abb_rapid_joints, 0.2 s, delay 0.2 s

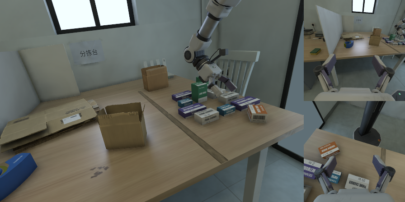R joints 104 48 63 -17 -87 -10, 361 -564 136, -63 43 -65, 46 88 13, 96. L joints 112 43 88 78 -74 21, 609 353 257, 57 -82 -7, -82 -57 0, 96. Torso joints 714. Camera 385 55 369, 40 -83 -38, -91 -38 -13
T_ROB_R: MoveAbsJ [104.3,48.4,62.8,-17.0,-87.4,-9.8], vmax, fine, tool0;
T_ROB_R: g_MoveTo 96.0;
T_ROB_L: MoveAbsJ [112.1,42.9,88.2,78.1,-74.3,20.5], vmax, fine, tool0;
T_ROB_L: g_MoveTo 96.0;
Set_torso [714.5];

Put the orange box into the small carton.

T_ROB_R: MoveAbsJ [111.7,52.9,74.9,-37.6,-73.9,-9.8], vmax, fine, tool0;
T_ROB_L: MoveAbsJ [112.1,42.9,88.2,78.1,-74.2,20.5], vmax, fine, tool0;
